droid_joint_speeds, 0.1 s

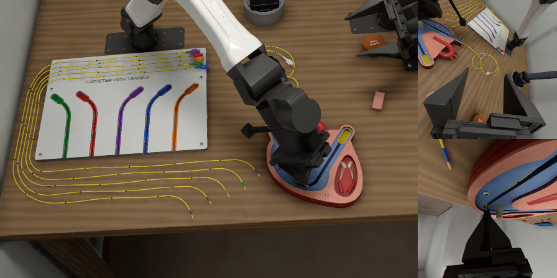R joints 39 36 84 20 88 -16, 484 39 27, 47 43 -77, -79 60 -15, 1. L joints -13 -14 139 79 29 90, 239 167 158, 1 -90 -45, -89 -21 40, 75. Camera 940 -49 966, -51 -8 -85, 1 99 -11

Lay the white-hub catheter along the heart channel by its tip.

[-0.06, 0.06, -0.05, 0.01, -0.39, -0.67, 1.00, 0.00, 0.00, 0.00, 0.00, 0.00, 0.00, 0.00]
